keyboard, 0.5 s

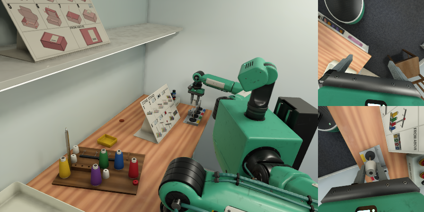R 325 706 1565, 0 100 0, -84 0 54, 33. L 65 496 296, 0 100 0, 6 0 -100, 110. Base. Camera 881, 4 43 90, 100 -8 0

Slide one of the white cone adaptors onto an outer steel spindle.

R> d52 r13 w111 e15 x10
